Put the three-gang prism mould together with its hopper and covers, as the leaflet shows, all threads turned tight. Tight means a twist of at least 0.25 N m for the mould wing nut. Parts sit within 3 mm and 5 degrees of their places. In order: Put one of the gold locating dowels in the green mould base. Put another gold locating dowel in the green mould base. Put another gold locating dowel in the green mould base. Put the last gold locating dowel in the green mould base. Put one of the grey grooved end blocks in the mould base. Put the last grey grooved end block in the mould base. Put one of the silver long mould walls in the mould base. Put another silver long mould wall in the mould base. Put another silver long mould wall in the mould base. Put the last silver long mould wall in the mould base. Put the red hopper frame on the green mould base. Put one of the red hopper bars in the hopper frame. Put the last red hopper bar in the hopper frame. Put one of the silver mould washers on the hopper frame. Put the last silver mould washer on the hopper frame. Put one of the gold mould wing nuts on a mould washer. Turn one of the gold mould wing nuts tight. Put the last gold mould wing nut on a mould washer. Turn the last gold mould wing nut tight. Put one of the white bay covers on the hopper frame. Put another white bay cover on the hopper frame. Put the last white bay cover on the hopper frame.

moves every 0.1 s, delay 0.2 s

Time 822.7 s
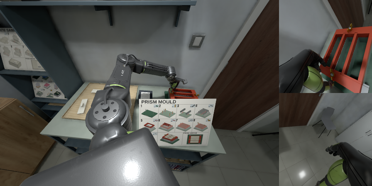C543 R611555173500600500591500542096t515488623i521606624m504606625r487607622l472604602e562552107 L571625393500600499434499425027t515483625i515424625m507457575r490460566l479461560e483554358 E566543

L499498498500481499500
L499500498500481500500
L499503499500483500500
L499508499500486500500
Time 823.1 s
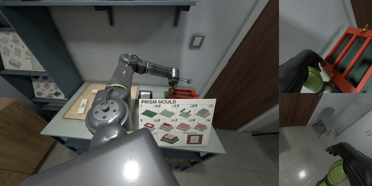C543 R611556173500600500591500542096t515488623i521606624m504606625r487607622l472604602e562552107 L570625393502600498457499410028t515483625i515424625m507457575r490460566l479461560e486554358 E566543

L499514499500492500500
L499517499e507503499
L498512500e506501500
L499503500
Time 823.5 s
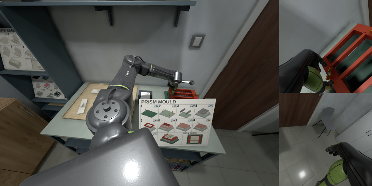C543 R611556173500600500591500542096t515488623i521606624m504606625r487607622l472604602e562552107 L570632392502600499470499405028t515483625i515424625m507457575r490460566l479461560e490556358 E566543

L499499499
hold
Lt500493500i500505500
hold
